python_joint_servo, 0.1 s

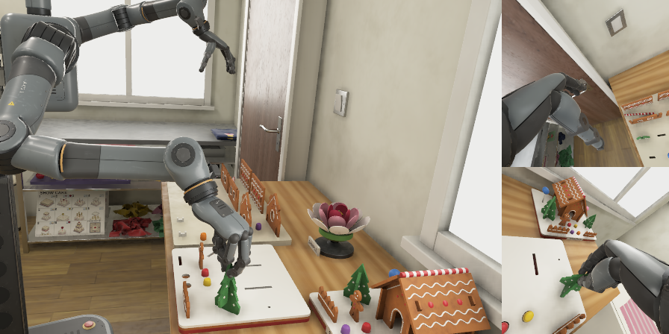R joints -27 45 27 97 24 -62 46, 328 -720 114, 0 -4 -100, 49 -87 3, 1, tips 17 38 124, 24 55 125, 6 56 125, -14 42 56. L joints 98 54 -70 88 -104 80 -124, 606 36 428, 0 0 -100, -100 0 0, 96, tips 17 13 122, 29 -106 123, 6 -107 125, -18 -107 121. Torso joints 770. Base. Camera 28 -1312 513, 46 84 -29, 88 -46 8
right.servo_j([-0.465, 0.790, 0.480, 1.693, 0.417, -1.076, 0.806])
right.gripper.move(0.001)
right.move_thumb(0.017, 0.038, 0.124)
right.move_index(0.024, 0.055, 0.125)
right.move_middle(0.006, 0.056, 0.125)
right.move_ring(-0.014, 0.042, 0.056)
left.servo_j([1.711, 0.950, -1.227, 1.536, -1.817, 1.389, -2.158])
left.gripper.move(0.096)
left.move_thumb(0.017, 0.013, 0.122)
left.move_index(0.029, -0.106, 0.123)
left.move_middle(0.006, -0.107, 0.125)
left.move_ring(-0.018, -0.107, 0.121)
torso.move(0.770)
base.move(0.000, 0.000, 0.000)

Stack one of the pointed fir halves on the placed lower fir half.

right.servo_j([-0.459, 0.784, 0.471, 1.680, 0.408, -1.063, 0.808])
right.gripper.move(0.000)
right.move_thumb(0.019, 0.050, 0.120)
right.move_index(0.023, 0.049, 0.122)
right.move_middle(0.006, 0.052, 0.123)
right.move_ring(-0.013, 0.042, 0.056)
